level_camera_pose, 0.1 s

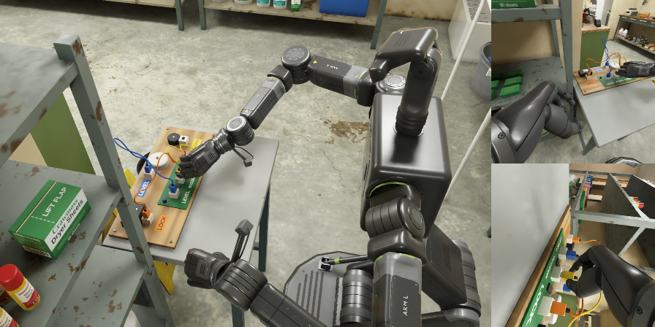R -207 990 876, -83 54 17, -28 -13 -95, 3, tips 13 34 123, 16 59 125, 6 45 63, -10 43 56, -22 41 51. L -87 873 508, 13 82 56, 98 0 -22, 23, tips 15 -20 124, 15 -73 126, 6 -43 74, -10 -40 66, -21 -39 59. Base. Camera 1910, -1 74 68, 100 1 0
R448747469417554517472487405003t500500500i500500500m500500500r500500500l500500500 L478718377513582556598500478023t500500500i500500500m500500500r500500500l500500500 B500500500

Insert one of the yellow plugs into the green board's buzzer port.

R448751470418554517471486405000t510529487i506470485m500500501
